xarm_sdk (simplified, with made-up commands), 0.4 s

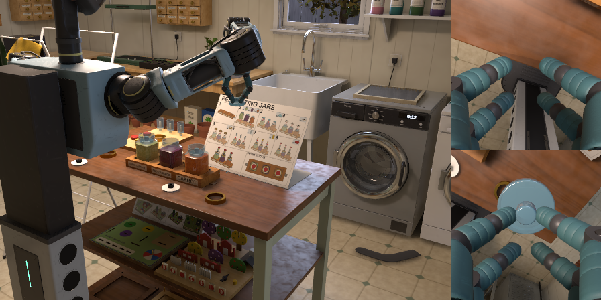R 482 -264 345, 0 1 -100, 51 -86 -1, 14, tips 19 -15 132, 19 16 131, -19 12 130, -19 -12 130. L 365 208 151, -1 0 -100, 34 -94 0, 22, tips 18 19 131, 19 -19 131, -19 -18 131, -19 19 131. Base. Camera -746 -998 678, 80 50 -34, 54 -84 1
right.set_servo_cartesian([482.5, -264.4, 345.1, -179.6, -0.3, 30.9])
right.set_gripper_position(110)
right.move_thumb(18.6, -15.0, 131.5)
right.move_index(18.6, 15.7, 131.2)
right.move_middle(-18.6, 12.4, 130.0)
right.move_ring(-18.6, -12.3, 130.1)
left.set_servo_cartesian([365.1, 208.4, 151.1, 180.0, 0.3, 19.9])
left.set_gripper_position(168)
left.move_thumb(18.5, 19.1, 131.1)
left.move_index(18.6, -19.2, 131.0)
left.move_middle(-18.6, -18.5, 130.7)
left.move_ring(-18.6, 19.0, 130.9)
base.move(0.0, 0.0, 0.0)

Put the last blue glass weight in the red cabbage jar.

right.set_servo_cartesian([488.9, -282.0, 295.5, -179.5, -0.9, 28.0])
right.set_gripper_position(0)
right.move_thumb(18.6, -12.7, 130.6)
right.move_index(18.6, 11.3, 129.6)
right.move_middle(-18.6, 11.9, 130.1)
right.move_ring(-18.6, -11.7, 130.1)
left.set_servo_cartesian([365.1, 208.5, 151.0, 180.0, 0.3, 19.9])
left.set_gripper_position(170)
left.move_thumb(18.5, 19.0, 131.1)
left.move_index(18.6, -19.8, 130.7)
left.move_middle(-18.6, -18.6, 130.7)
left.move_ring(-18.6, 19.1, 130.8)
base.move(0.0, 0.1, 0.0)
